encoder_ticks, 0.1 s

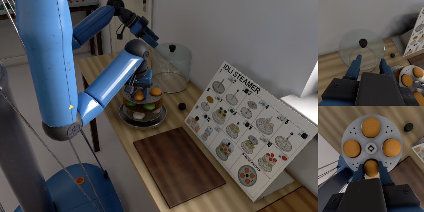R joints -27 -12 124 8 -99 -28, 355 -42 146, 15 23 -96, 84 -54 0, 39. L joints 9 -4 122 29 -77 -35, 533 181 238, 66 -38 -65, -50 -87 0, 52. Torso joints 731. Base. Camera 16 -785 744, 39 68 -63, 88 -47 5
1744,1916,3464,2142,923,1726,39,2153,1999,3431,2384,1175,1651,52,731,0,0,2048

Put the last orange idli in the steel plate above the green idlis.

1744,1913,3457,2142,933,1725,57,2153,1999,3431,2384,1175,1650,52,731,0,0,2048
